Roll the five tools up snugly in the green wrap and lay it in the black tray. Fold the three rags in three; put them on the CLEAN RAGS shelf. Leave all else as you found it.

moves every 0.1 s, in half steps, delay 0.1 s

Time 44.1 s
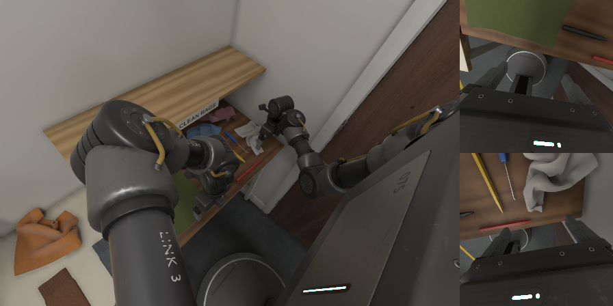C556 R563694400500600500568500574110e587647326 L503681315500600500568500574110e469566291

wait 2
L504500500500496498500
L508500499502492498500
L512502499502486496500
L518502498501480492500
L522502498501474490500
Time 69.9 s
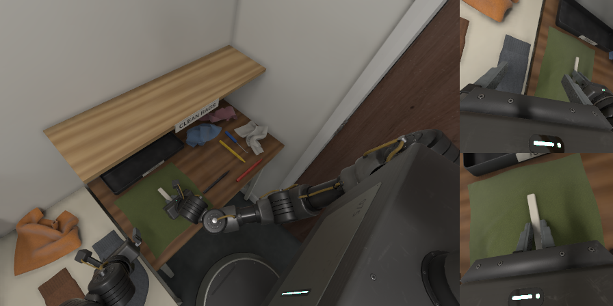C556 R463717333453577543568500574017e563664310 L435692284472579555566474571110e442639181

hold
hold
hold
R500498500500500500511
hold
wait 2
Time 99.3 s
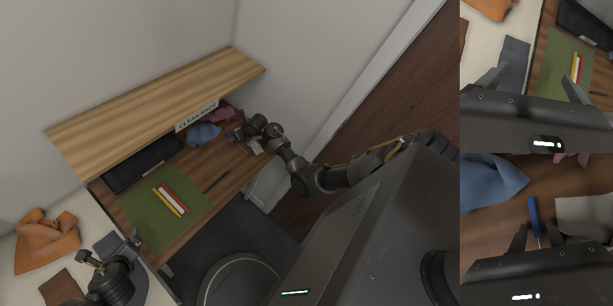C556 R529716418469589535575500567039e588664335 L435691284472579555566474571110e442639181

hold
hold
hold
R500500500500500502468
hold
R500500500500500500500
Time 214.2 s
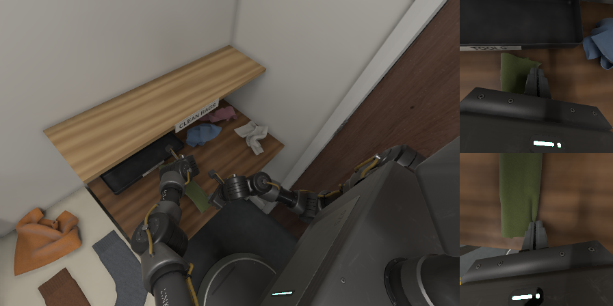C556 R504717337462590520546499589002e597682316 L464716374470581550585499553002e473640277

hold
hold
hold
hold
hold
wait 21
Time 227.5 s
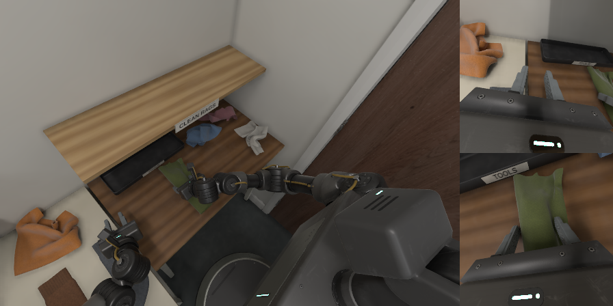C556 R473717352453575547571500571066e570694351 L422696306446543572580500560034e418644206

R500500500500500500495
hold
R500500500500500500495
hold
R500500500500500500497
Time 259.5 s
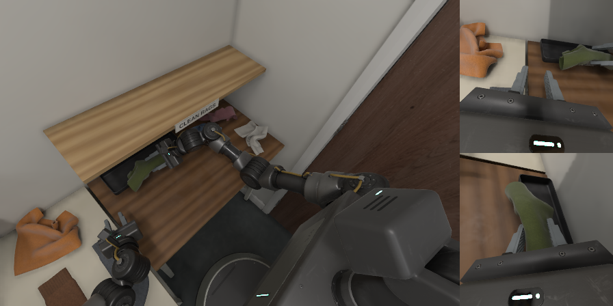C556 R440704364423561481443447563042e545680349 L422696306446543572580500560034e418644206

hold
hold
hold
hold
hold
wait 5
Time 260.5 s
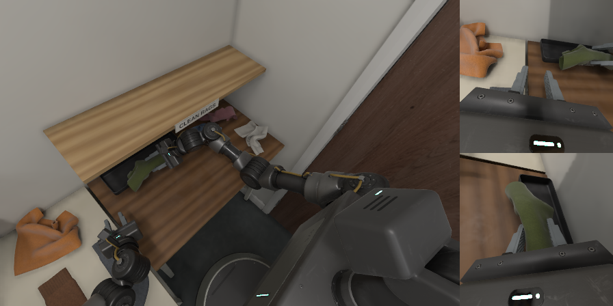C556 R440704364423561481443447563042e545680349 L422696306446543572580500560034e418644206

hold
hold
hold
hold
hold
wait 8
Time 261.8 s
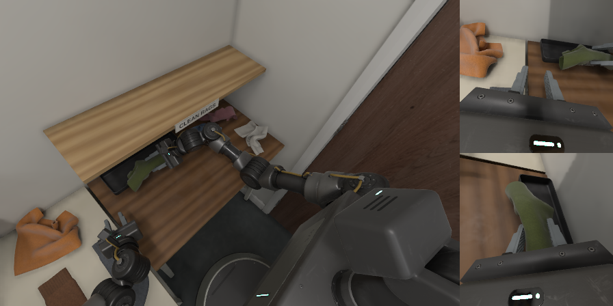C556 R440704364423561481443447563042e545680349 L422696306446543572580500560034e418644206

hold
hold
hold
hold
hold
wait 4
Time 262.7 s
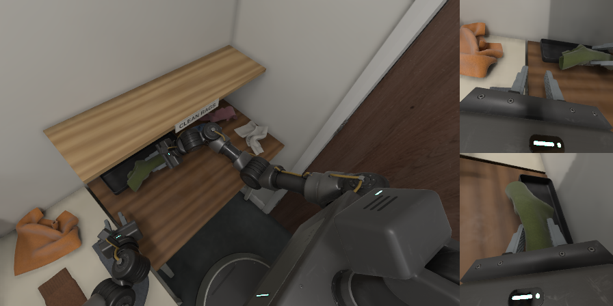C556 R440704364423561481443447563042e545680349 L422696306446543572580500560034e418644206

hold
hold
hold
hold
hold
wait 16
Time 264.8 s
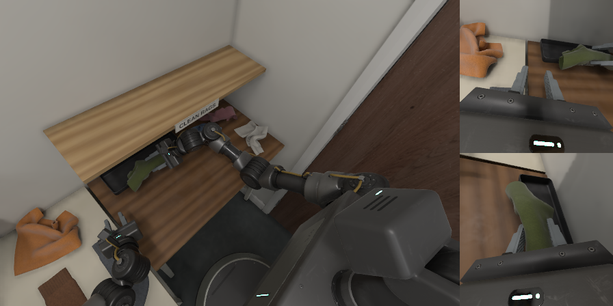C556 R440704364423561481443447563042e545680349 L422696306446543572580500560034e418644206

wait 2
R500498500
L500498500
R500496500e496508502 Le496502500
Re494516505 Le494506497
Re493522507 Le493510493
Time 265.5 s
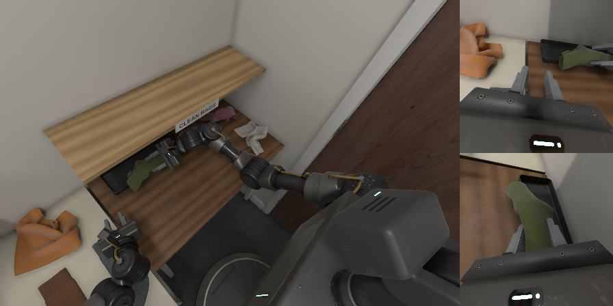C556 R440703364423561481443447563042e545681350 L422696306446543572580500560034e418644206

R500498500500498500500e491522507 Le493508493
Re489524507 Le493506493
Re489524507 Le491506493
R500498500e491522507 Le493504495
R500500500500500500500e493518507 Le496502498
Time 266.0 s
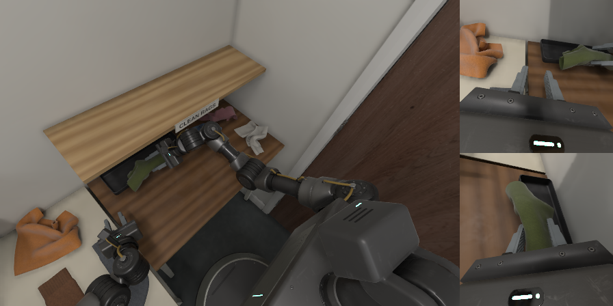C556 R440703364423561480443447563042e543687351 L422696306445543572580500561034e416646204

R500500500e494512505 L502500500500500500500
hold
hold
hold
hold
L500502500
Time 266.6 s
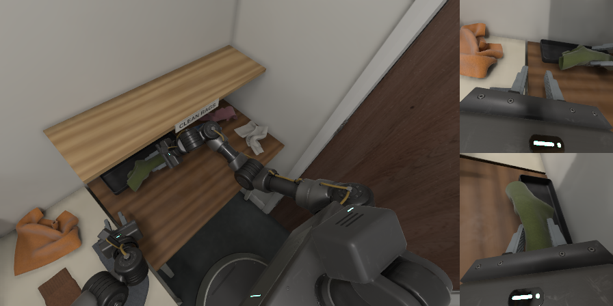C556 R440703364423561480443447563042e541689352 L422696306445543572580500561034e415646204

hold
hold
hold
hold
hold
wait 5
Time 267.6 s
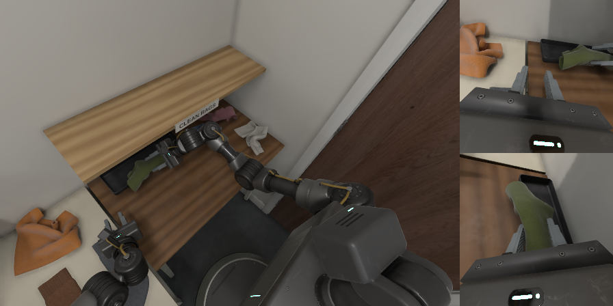C556 R440704364423561480442447563042e541689352 L422696306445543572580500560034e415646204

hold
hold
hold
hold
hold
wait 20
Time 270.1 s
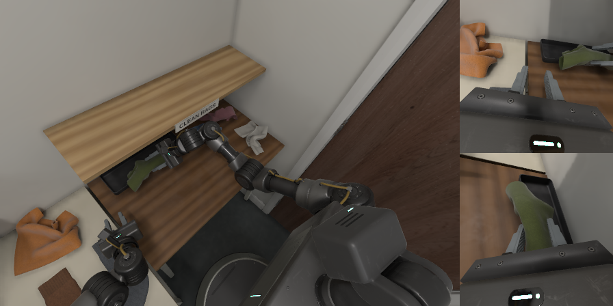C556 R440704364423561480442447563042e541689352 L422696306445543572580500560034e415646204

hold
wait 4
R500498500
R500492500505500506500
R498482502509500511500
R494474505516500516500
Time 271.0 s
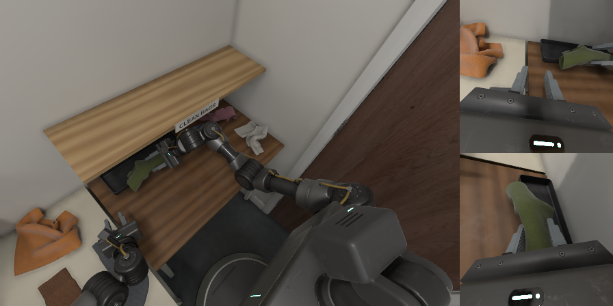C556 R439703364422560481443446562042e542690352 L422696306445543572580500560034e415646204

R487470511516502520500
R480480516512502515500
R472492523
R469498527500502502500
R469502527498504500500
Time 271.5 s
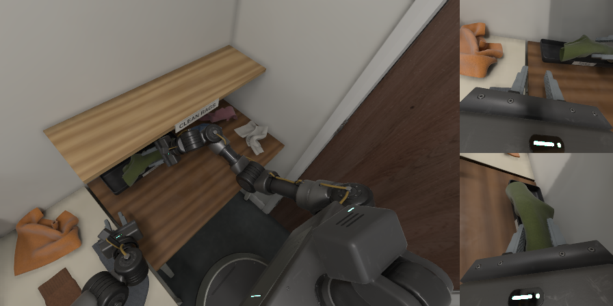C556 R435698367416552487450434556042e543691351 L422696306445543572580500560034e415646204

R472500523
R478500518498502500500
R484498516
R489500509
R494500505500502500500
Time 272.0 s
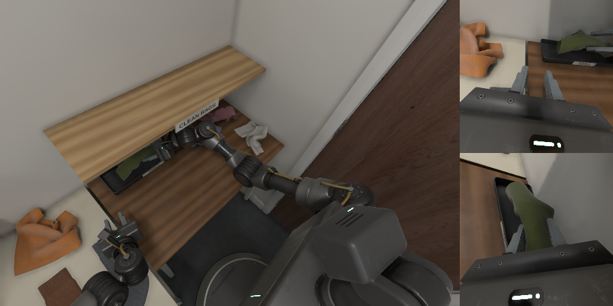C556 R429699373415552487452435558042e539685354 L422696306445543572580500560034e415646204

hold
hold
hold
hold
hold
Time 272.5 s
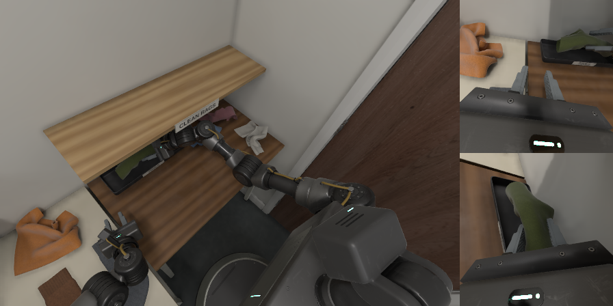C556 R428699373415552488452435559042e539685354 L422696306445543572580500560034e415646204

hold
hold
hold
hold
hold
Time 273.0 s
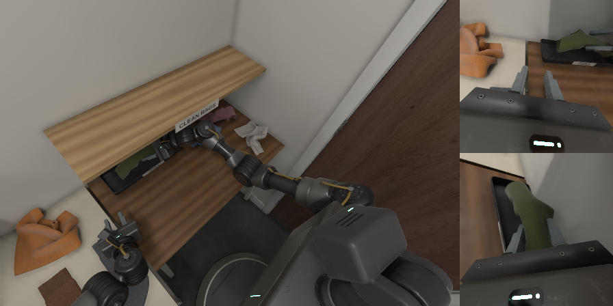C556 R428699373415552488452435559042e539685354 L422696306445543572580500560034e415646204

hold
hold
hold
hold
hold
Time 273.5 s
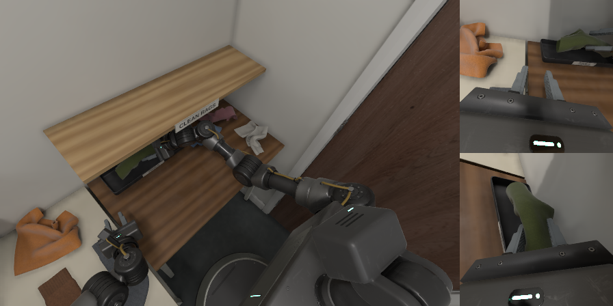C556 R428699373415552488452435559042e539685354 L422696306445543572580500560034e415646204

hold
hold
hold
hold
hold
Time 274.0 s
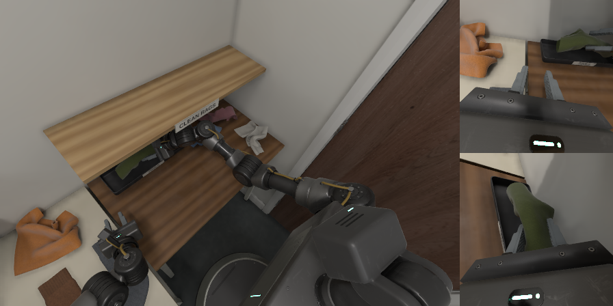C556 R428699373415552488452435559042e539685354 L422696306445543572580500560034e415646204

hold
hold
hold
hold
hold
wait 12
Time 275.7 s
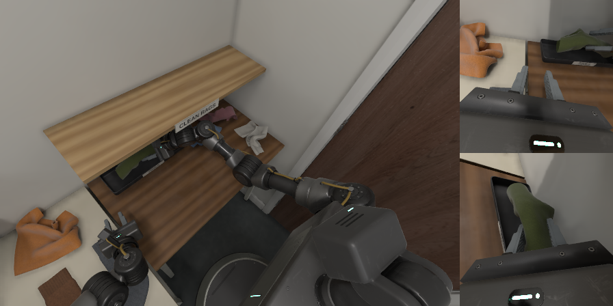C556 R428699373415552488452435559042e539685354 L422696306445543572580500560034e415646204

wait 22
R500504500498500498500
R502512500493500495500
R502522500489500489500
R500530500489500487500
R500532500488500485500
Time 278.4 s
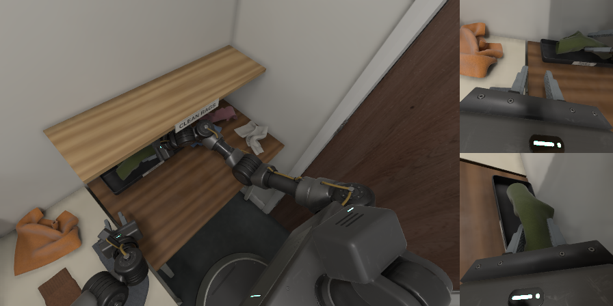C556 R428702373418555485449440562042e537682355 L422696306445543572580500560034e415646204

R500532500488500485500
R498526502489500489500
R496522504491500491500
R496516504495500492500
R498512502497500494500
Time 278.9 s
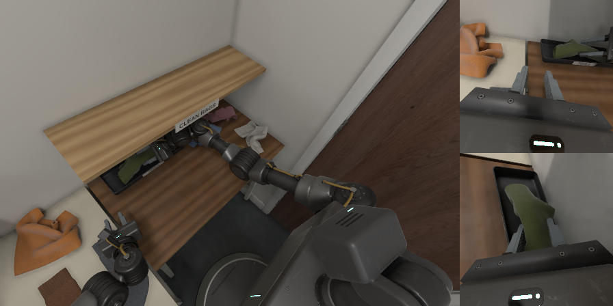C556 R428709374423561480444451567042e534676356 L422696306445543572580500561034e415646204

hold
hold
hold
R502500500
hold
hold
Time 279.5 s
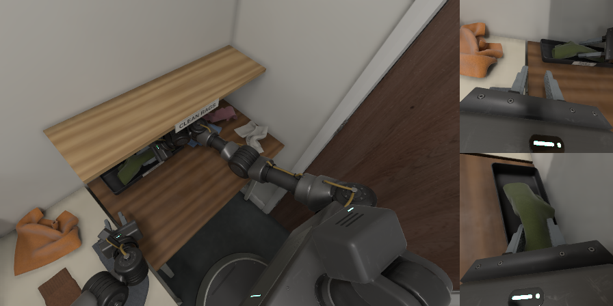C556 R427710374425563479443453567042e533674357 L422696306445543572580500560034e415646204

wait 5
R500500500
R500502500
R498504502498500500500
R498504502
R498504502
R500506500
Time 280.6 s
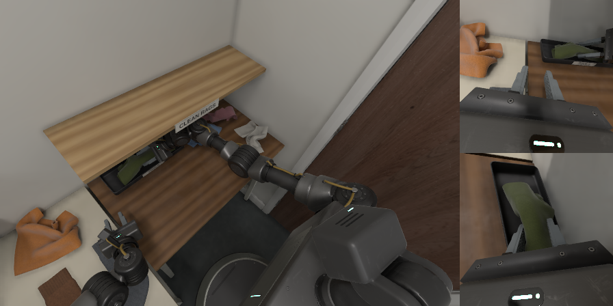C556 R427711374425562479443454568042e533673357 L422696306445543572580500560034e415646204

R500506500500500498500
R500506500
R498506502
R498506502
R498504502498500500500
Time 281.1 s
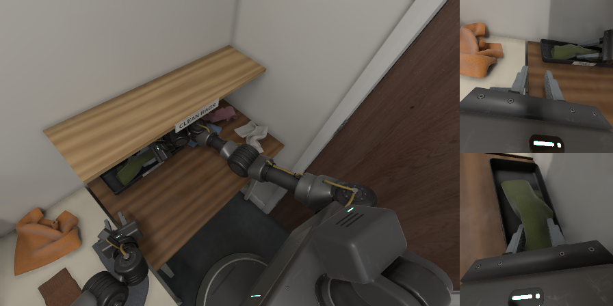C556 R427713375425563479442454568042e532672357 L422696306445543572580500560034e415646204

R500500500500500500500
hold
hold
hold
hold
hold
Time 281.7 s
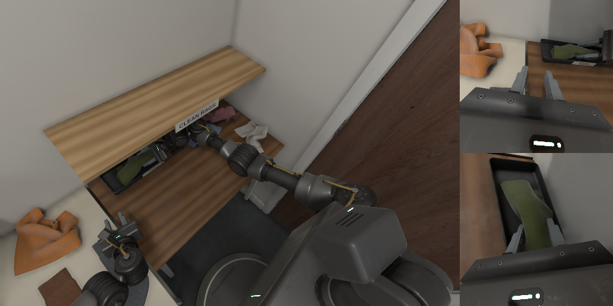C556 R427713375425563479442455568042e532672357 L422696306445543572580500560034e415646204

hold
hold
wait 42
R500498500500500500510
hold
R500496500
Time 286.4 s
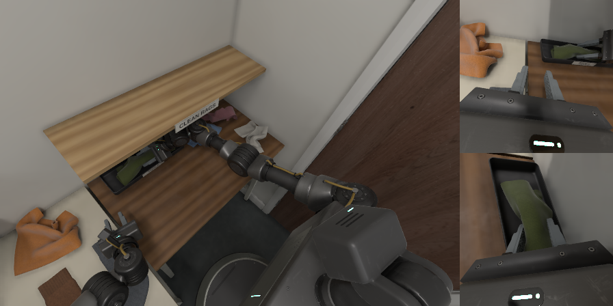C556 R427713375425563478442455568042e532671357 L422696306445543572580500560034e415646204

R500498500500500500506
hold
R500498500
hold
hold
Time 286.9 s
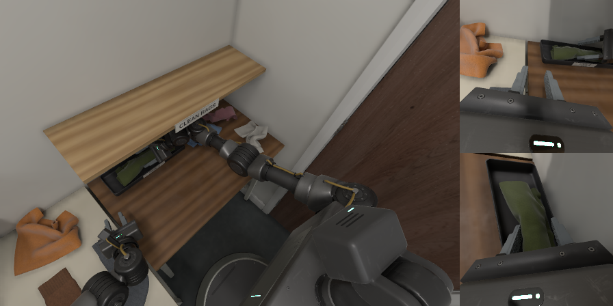C556 R427712375425563478442455568058e532671357 L422696306445543572580500560034e415646204

hold
hold
R504492500500500502500
R510484499502500504500
R516472498505500506500
